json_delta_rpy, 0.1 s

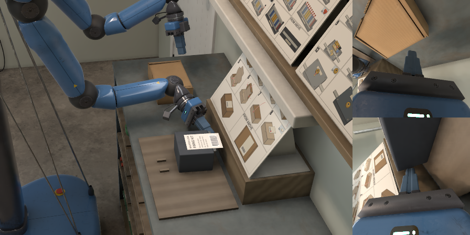R 612 -345 58, 38 -86 -34, -14 31 -94, 0. L 621 99 129, 15 -34 -93, 77 63 -11, 0. Base. Camera 160 -1668 1124, 20 79 -59, 97 -22 3

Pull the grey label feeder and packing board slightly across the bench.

{"right": {"position": {"x": 0.4, "y": -2.2, "z": -1.1}}}
